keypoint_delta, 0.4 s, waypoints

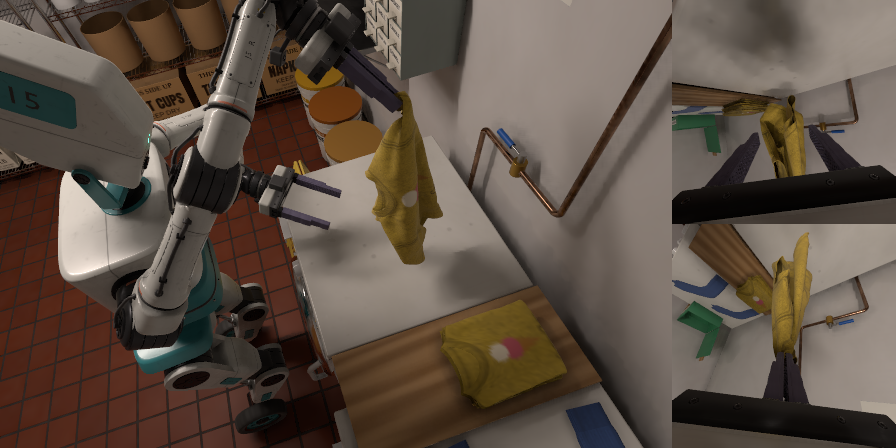R 48 439 552, 71 64 -29, 39 0 92, 3. L -103 785 599, 93 25 -28, 28 0 96, 90. Base. Camera 947, -9 82 57, 99 11 0

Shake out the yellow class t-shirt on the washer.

R499500500500500496503500505 L499501500501498499501498499 B500500500
